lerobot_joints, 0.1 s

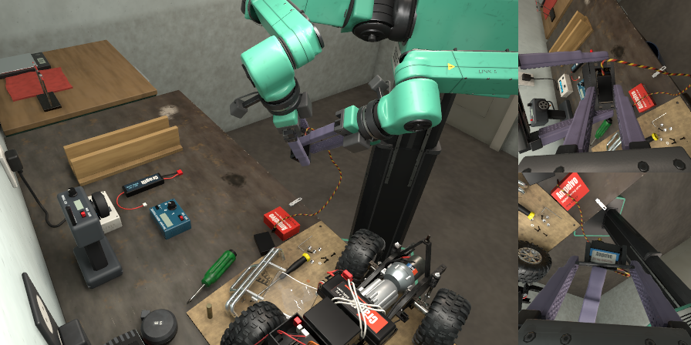R joints -44 103 47 106 127 -103 -65, 342 -316 242, -39 30 -87, -92 -13 37, 73. L joints 93 -10 -92 72 126 -50 82, 351 -303 246, -33 -68 -65, -34 73 -59, 25. Torso joints 879. Camera 997 -299 699, -76 -12 -64, -18 98 2
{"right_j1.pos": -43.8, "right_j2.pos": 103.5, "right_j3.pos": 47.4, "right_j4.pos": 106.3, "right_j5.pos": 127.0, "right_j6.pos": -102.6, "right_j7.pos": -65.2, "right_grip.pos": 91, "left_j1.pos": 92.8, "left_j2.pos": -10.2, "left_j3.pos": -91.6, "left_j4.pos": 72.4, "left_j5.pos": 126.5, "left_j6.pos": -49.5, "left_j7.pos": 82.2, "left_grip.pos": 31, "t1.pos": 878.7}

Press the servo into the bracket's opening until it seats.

{"right_j1.pos": -43.8, "right_j2.pos": 103.5, "right_j3.pos": 47.5, "right_j4.pos": 106.3, "right_j5.pos": 127.0, "right_j6.pos": -102.6, "right_j7.pos": -65.2, "right_grip.pos": 79, "left_j1.pos": 92.9, "left_j2.pos": -10.1, "left_j3.pos": -91.6, "left_j4.pos": 72.4, "left_j5.pos": 126.5, "left_j6.pos": -49.6, "left_j7.pos": 82.2, "left_grip.pos": 42, "t1.pos": 878.7}
